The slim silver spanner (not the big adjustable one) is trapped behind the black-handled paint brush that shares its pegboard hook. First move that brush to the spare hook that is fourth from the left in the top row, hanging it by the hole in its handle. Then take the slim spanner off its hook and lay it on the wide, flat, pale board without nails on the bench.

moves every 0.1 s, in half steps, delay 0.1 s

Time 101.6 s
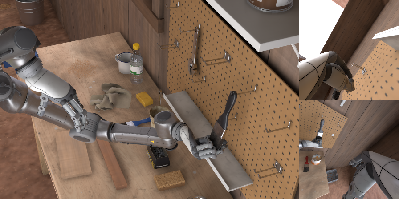C539 R445712496500600500592501461104t509490633i525612635m507613635r489613631e362662441 L567780541589459481512483598000t517459629i520445628m506450566r489453560e443816595

L550500519511498470500t493480494
L546496516509498472500t493480494
L530496511505498483500t493479494
L513496504t493478493
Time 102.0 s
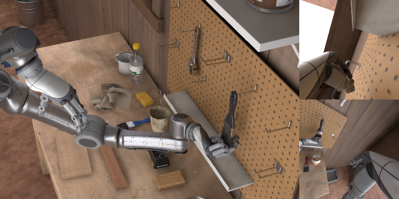C539 R446712496500600500592501461104t509490633i525612635m507613635r489613631e362662441 L575779544582447479509476597000t517461630i520445628m506450566r489453560e450809586

L502498502t493477493
Lt493478493
Lt493479493
Lt493479493
L498496498t493479493
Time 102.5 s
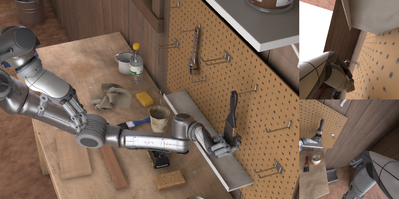C539 R445712496500600500592501461104t509490633i525612635m507613635r489613631e362662441 L575780544583448479509476597000t517459629i520445628m506450566r489453560e450809586

L496494499t493480493
L496490499t493480493
L496490499t493480493
Lt494484496i502517491
